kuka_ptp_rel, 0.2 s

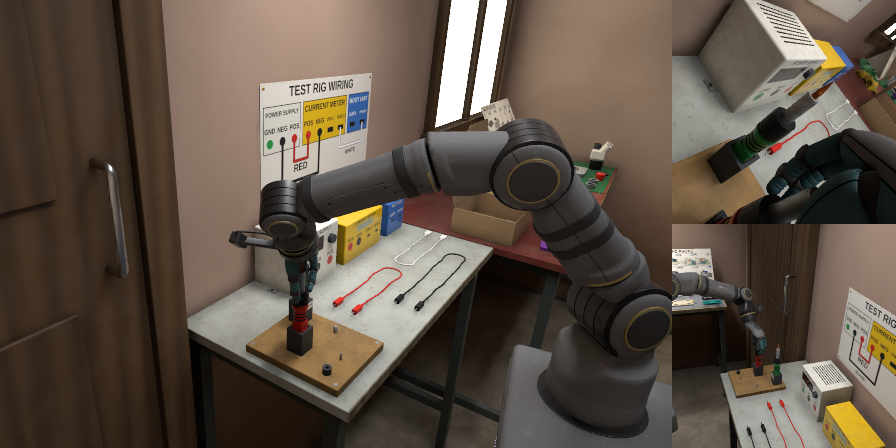R joints -33 34 -21 82 -26 74 108, 531 35 136, 0 0 -100, 10 -100 0, 28, tips 12 19 104, 20 60 105, 5 60 106. Torso joints 460. Base. Camera 206 676 559, 36 -85 -38, -91 -40 5

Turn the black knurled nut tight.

PTP_REL {A1 0.82, A2 -8.37, A3 1.38, A4 11.95, A5 -6.75, A6 -16.05, A7 -13.19}
GRIP(29.2)
SET_middle({middle_x 0.0, middle_y 1.1, middle_z 0.0})
